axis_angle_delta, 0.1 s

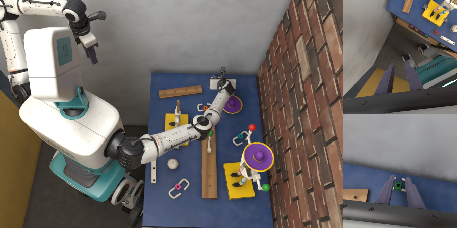R 744 -295 56, 61 38 -69, 53 -85 0, 31. L 302 118 456, -1 0 -100, -39 -92 0, 30. Base. Camera -188 -535 1474, 38 22 -90, 51 -86 1

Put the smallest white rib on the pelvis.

right position: 0.0 0.1 -0.2; rotation: -0.52 0.81 0.26 0.1
